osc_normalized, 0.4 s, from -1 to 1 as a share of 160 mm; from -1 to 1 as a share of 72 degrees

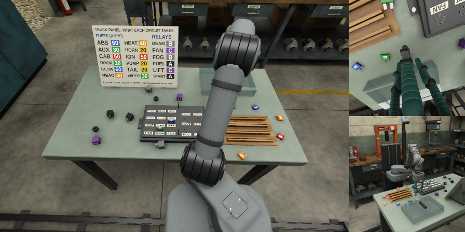R 560 -31 63, -3 0 -100, -38 92 1, 46. Base. Head 2 54. Camera 13 171 646, 59 2 -81, 3 -100 0

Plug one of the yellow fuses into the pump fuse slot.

[0.027, -0.041, -0.079, 0.001, -0.018, -0.001, 0.28, 0.000, 0.000, 0.000, 0.000, 0.000]
